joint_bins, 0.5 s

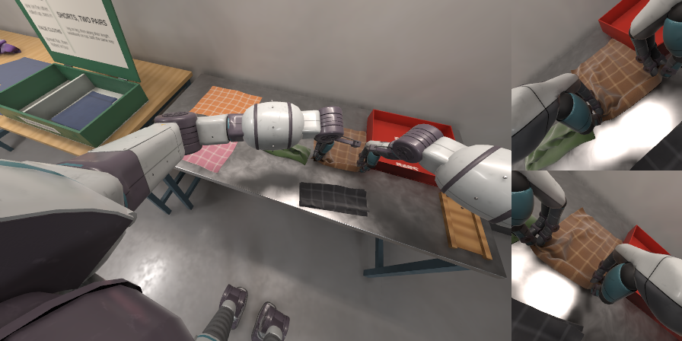R joints 84 51 -86 101 52 -59 48, 709 -206 50, -17 -4 -98, 96 20 -18, 0, tips 22 52 152, 32 70 155, 6 65 152. L joints 73 26 -73 99 34 -83 67, 694 -25 49, -17 0 -99, -99 0 17, 0, tips 22 -54 150, 32 -69 154, 6 -65 152. Torso joints 513. Base. Head 24 57. Camera 155 29 671, 49 22 -84, 41 -91 0

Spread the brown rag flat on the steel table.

117 135 129 139 104 140 143 0 128 128 128 128 128 128 128 128 128 120 131 123 138 109 131 138 0 128 128 128 128 128 128 128 128 128 128 128 128 128 128 128
